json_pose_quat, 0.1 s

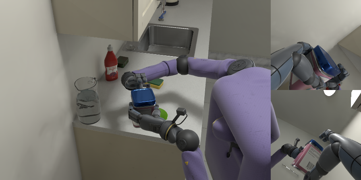R 458 -208 293, -10 97 -23, -3 23 97, 83, tips 17 -31 90, 26 113 92, 7 113 92. L 461 -110 321, 11 -99 1, -99 -11 4, 67, tips 7 0 105, 26 -82 107, 7 -83 107. Camera 551 641 929, -7 -81 -58, -100 8 0
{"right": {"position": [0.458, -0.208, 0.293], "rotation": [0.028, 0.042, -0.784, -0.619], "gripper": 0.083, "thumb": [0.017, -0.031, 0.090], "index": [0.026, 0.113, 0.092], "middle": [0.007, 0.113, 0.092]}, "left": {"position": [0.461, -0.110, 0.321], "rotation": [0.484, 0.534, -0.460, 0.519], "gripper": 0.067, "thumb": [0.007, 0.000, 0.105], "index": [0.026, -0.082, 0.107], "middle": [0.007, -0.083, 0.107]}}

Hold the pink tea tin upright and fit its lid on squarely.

{"right": {"position": [0.458, -0.208, 0.313], "thumb": [0.016, -0.031, 0.091], "index": [0.026, 0.114, 0.092], "middle": [0.007, 0.114, 0.092]}, "left": {"position": [0.461, -0.111, 0.341], "rotation": [0.484, 0.534, -0.459, 0.519], "gripper": 0.052, "thumb": [0.012, -0.034, 0.103], "index": [0.026, -0.057, 0.104], "middle": [0.008, -0.069, 0.107]}}
